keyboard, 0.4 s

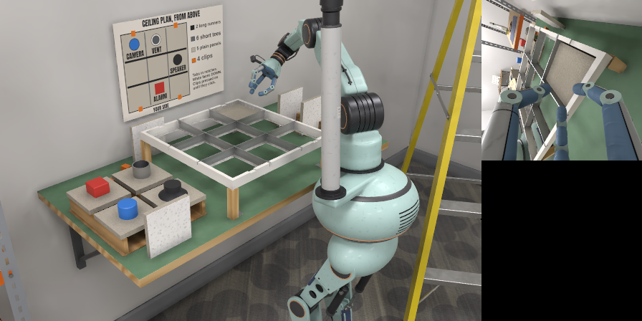R 60 694 1929, -57 58 -58, 49 81 32, 41, tips 0 -28 147, 25 14 146, -25 14 146. Base. Camera 891, 0 47 88, 100 0 0

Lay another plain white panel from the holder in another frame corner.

> d43 r9 w30 k1 e16 l22 x1
